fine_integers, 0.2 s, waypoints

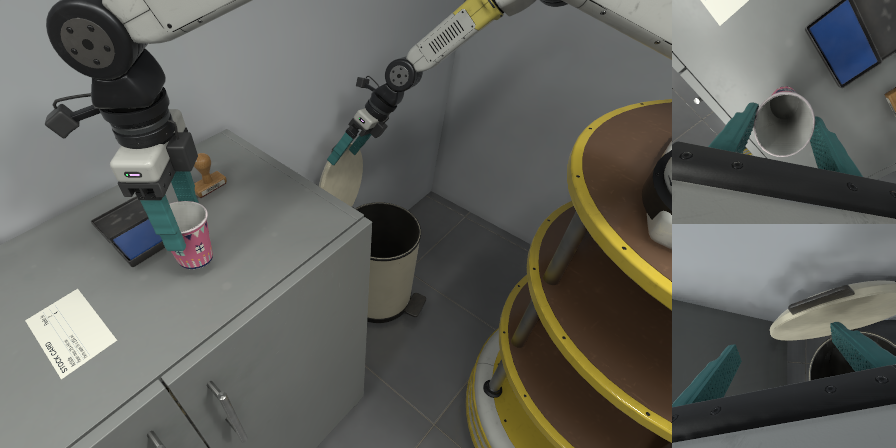R 804 75 626, 37 40 -84, 22 -92 -34, 110. L 597 615 910, 0 0 -100, 66 -75 0, 62. Camera 148 764 1328, 50 -49 -71, -72 -69 -2
80400,7491,62647,-26830,-2012,-5826,11000,59743,61543,90988,29354,11159,-24,6236

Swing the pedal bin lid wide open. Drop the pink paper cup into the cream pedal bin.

80410,7502,62648,-26831,-2014,-5827,11000,59811,61526,90982,29414,10964,-77,6059
